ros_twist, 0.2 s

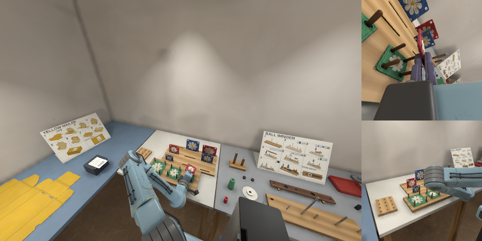R 101 -425 100, -6 -99 -9, -28 -7 96, 6. Base. Camera -29 99 817, 30 -82 -50, -94 -34 0

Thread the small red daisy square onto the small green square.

twist: {linear: {x: 0.005, y: 0.062, z: -0.044}, angular: {x: -0.22, y: 0.85, z: 0.24}}
gripper: {position: 0.000}
cmd_vel: {linear: {x: 0.000, y: 0.000}, angular: {z: 0.00}}
